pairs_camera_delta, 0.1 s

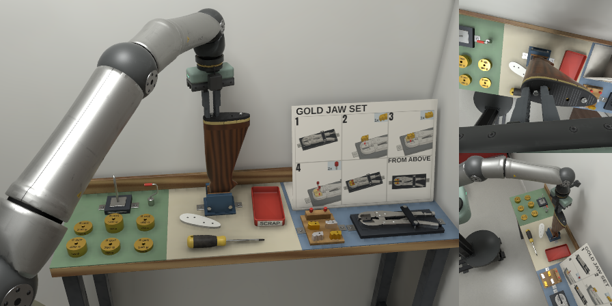R -46 -107 1182, 2 86 51, 93 -20 30, 15. Camera 821, -1 -86 -51

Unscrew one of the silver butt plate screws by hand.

position x=+0 y=+0 z=+1 rotation rx=+0.0 ry=+8.0 rz=+5.0 grip=-11
